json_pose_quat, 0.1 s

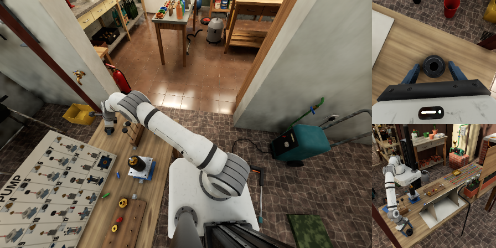R 445 665 26, -13 43 -89, 96 29 0, 74. Base. Camera -8 147 788, 52 -3 -85, -5 -100 0
{"arm": {"position": [0.445, 0.665, 0.026], "rotation": [0.187, -0.581, -0.780, -0.138], "gripper": 0.074}, "base": [0.000, 0.000, 0.000]}

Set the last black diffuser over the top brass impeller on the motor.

{"arm": {"position": [0.446, 0.665, 0.023], "rotation": [0.187, -0.581, -0.780, -0.139]}}
